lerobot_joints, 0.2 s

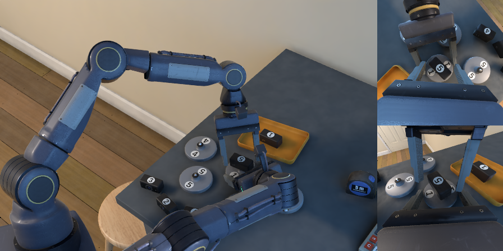R joints -22 92 -4 26 48 69 79, 585 247 888, -22 82 -52, 96 26 0, 89. L joints 29 53 31 62 -16 74 -99, 582 257 930, -5 -49 -87, -100 9 0, 73. Torso joints 524. Camera 357 -824 2162, 7 71 -70, 97 -20 -11
{"right_j1.pos": -22.4, "right_j2.pos": 91.6, "right_j3.pos": -4.4, "right_j4.pos": 26.2, "right_j5.pos": 47.7, "right_j6.pos": 69.1, "right_j7.pos": 79.3, "right_grip.pos": 81, "left_j1.pos": 29.5, "left_j2.pos": 52.6, "left_j3.pos": 30.9, "left_j4.pos": 62.5, "left_j5.pos": -15.7, "left_j6.pos": 74.1, "left_j7.pos": -98.6, "left_grip.pos": 67, "t1.pos": 523.8}

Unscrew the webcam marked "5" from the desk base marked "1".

{"right_j1.pos": -22.4, "right_j2.pos": 91.5, "right_j3.pos": -4.4, "right_j4.pos": 26.3, "right_j5.pos": 47.7, "right_j6.pos": 69.1, "right_j7.pos": 79.3, "right_grip.pos": 67, "left_j1.pos": 24.6, "left_j2.pos": 60.2, "left_j3.pos": 31.7, "left_j4.pos": 48.7, "left_j5.pos": -21.4, "left_j6.pos": 90.4, "left_j7.pos": -116.5, "left_grip.pos": 67, "t1.pos": 523.9}
